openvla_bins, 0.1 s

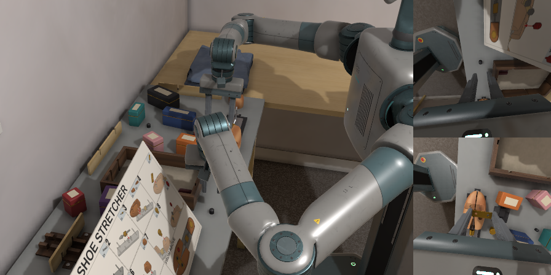R 41 -42 1516, -4 83 55, -97 -15 16, 59. L 14 135 1264, 1 59 80, -100 -6 5, 29. Base. Camera 905, 2 -83 -55

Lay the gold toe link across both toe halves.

131 134 130 128 128 128 98 128 128 128 128 128 128 57 128 128 128
